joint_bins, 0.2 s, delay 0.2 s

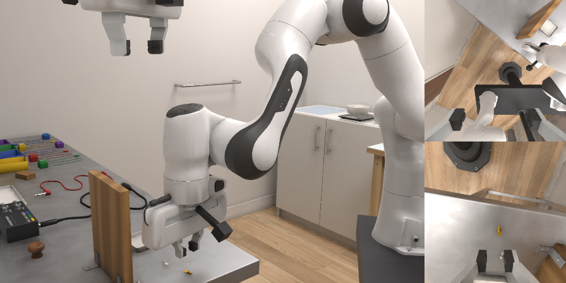R joints 27 30 16 113 -13 39 -103, 512 55 52, 0 -1 -100, 44 90 -1, 22. L joints 3 -24 5 117 2 87 7, 481 293 449, 0 0 -100, 0 -100 0, 80. Camera 243 760 452, 29 -93 -23, -96 -29 0

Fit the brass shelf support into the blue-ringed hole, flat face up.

129 129 127 128 126 127 128 61 128 128 128 128 128 128 128 255
